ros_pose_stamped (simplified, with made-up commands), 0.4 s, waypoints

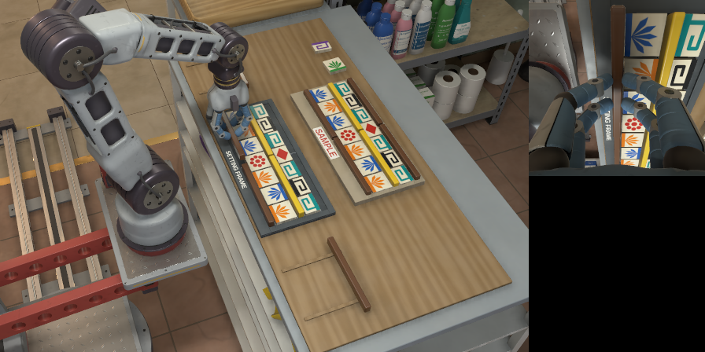R 556 82 65, 0 0 -100, 100 2 0, 9, tips 19 -11 147, 18 14 147, -18 12 146, -18 -13 146. Base. Camera 245 -946 1165, 23 60 -77, 93 -36 0
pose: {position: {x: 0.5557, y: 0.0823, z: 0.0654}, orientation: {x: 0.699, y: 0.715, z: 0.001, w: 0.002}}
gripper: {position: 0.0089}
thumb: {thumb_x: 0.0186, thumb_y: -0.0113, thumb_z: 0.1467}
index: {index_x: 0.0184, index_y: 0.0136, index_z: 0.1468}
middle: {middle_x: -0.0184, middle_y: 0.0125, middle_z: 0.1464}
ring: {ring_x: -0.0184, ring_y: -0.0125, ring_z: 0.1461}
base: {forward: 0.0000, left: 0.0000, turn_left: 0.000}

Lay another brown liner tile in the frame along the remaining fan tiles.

pose: {position: {x: 0.5562, y: 0.0807, z: 0.0515}, orientation: {x: 0.699, y: 0.716, z: 0.006, w: 0.000}}
gripper: {position: 0.0000}
thumb: {thumb_x: 0.0185, thumb_y: -0.0013, thumb_z: 0.1420}
index: {index_x: 0.0184, index_y: -0.0013, index_z: 0.1408}
middle: {middle_x: -0.0184, middle_y: -0.0008, middle_z: 0.1406}
ring: {ring_x: -0.0184, ring_y: -0.0003, ring_z: 0.1408}
base: {forward: 0.0000, left: 0.0001, turn_left: 0.000}
